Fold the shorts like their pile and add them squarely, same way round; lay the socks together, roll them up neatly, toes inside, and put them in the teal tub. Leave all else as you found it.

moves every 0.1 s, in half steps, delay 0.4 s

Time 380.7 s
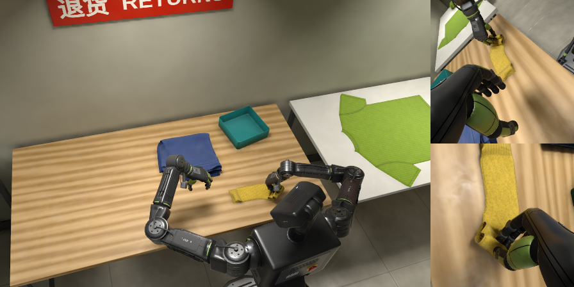C550 R605903516544589492423543547002t516540623i521557625m504557625r487553622l472555609e679844500 L505871495500600500403500478060t515490625i521416625m504416625r487415621l472413610e468837422

R486496501497480486500
R486498501497482486500
R484500501497484486500
R484500501497484486500
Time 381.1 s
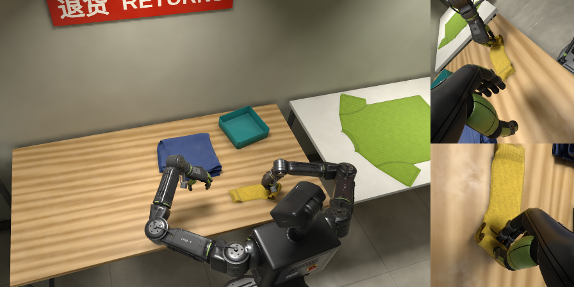C550 R602901517555584502421551534002t516540623i521557625m504557624r487553622l472554609e671844503 L505871495500600500403500478060t515490625i521416625m504416625r487415621l472413610e468837422

R484500501495482487500
R486500501495484487500
R484500501497484484500
R484500501497484484500
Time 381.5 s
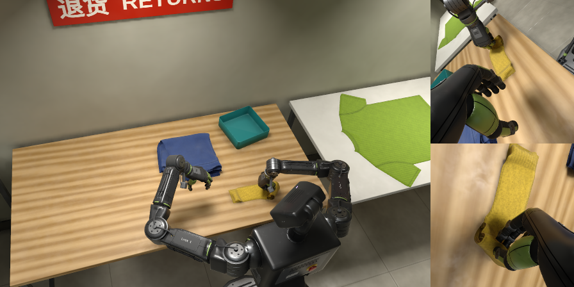C550 R599901518563577508423560522002t516540623i521557625m504557624r487553622l472554609e663843506 L505871495500600500403500478060t515490625i521416625m504416625r487415621l472413610e468837422

R485500499497486484500
R492500500498492490500
hold
hold
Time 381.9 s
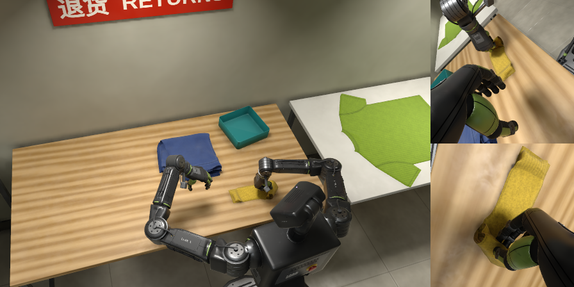C550 R596901519570570514428569510002t516540623i521557625m504557624r487553622l472554609e654843508 L505871495500600500403500478060t515490625i521416625m504416625r487415621l472413610e468837422

hold
R502498498
Re498492502
hold
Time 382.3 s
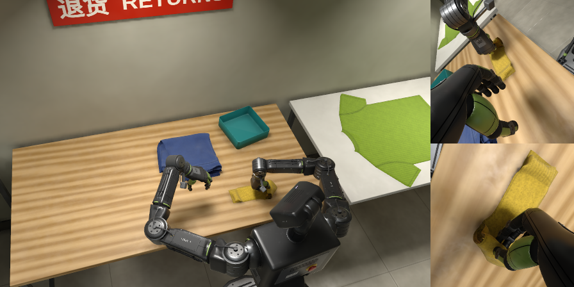C550 R594901519574565517433575504002t516540623i521557625m504557624r487553622l472554609e648843509 L505871495500600500403500478060t515490625i521416625m504416625r487415621l472413610e468837422

hold
hold
hold
hold
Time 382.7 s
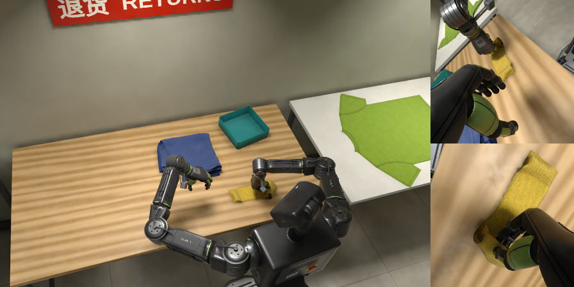C550 R594901519574565517433574504002t516540623i521557625m504557624r487553622l472554609e648842509 L505871495500600500403500478060t515490625i521416625m504416625r487415621l472413610e468837422

R496500501497494497500
R490502500496490491500
R488502501497488488500
R488504501497488488500
R488504501498490490500t500508497
